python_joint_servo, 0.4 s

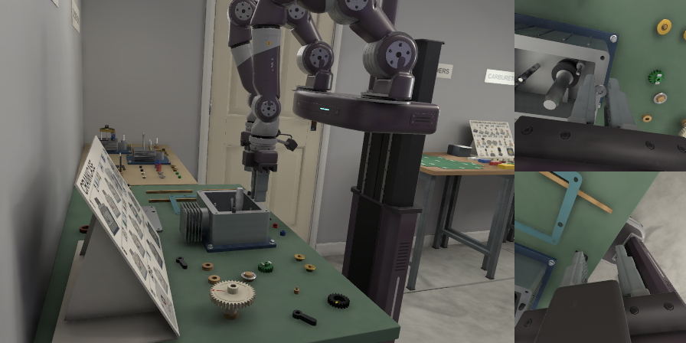R joints 13 33 52 117 0 -22 38, 234 -229 131, -1 0 -100, -77 -64 0, 40. L joints -16 45 27 112 6 -5 11, 338 110 135, 0 1 -100, 0 100 1, 17. Torso joints 901. Base. Camera 699 1017 426, -35 -91 -23, -94 34 8
right.servo_j([0.226, 0.570, 0.904, 2.051, -0.001, -0.378, 0.655])
right.gripper.move(0.040)
left.servo_j([-0.282, 0.787, 0.475, 1.962, 0.097, -0.085, 0.190])
left.gripper.move(0.017)
torso.move(0.901)
base.move(0.000, 0.000, 0.000)

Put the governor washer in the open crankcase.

right.servo_j([0.227, 0.570, 0.903, 2.050, -0.004, -0.377, 0.657])
left.servo_j([-0.385, 0.860, 0.478, 1.871, 0.029, -0.072, 0.359])
left.gripper.move(0.011)
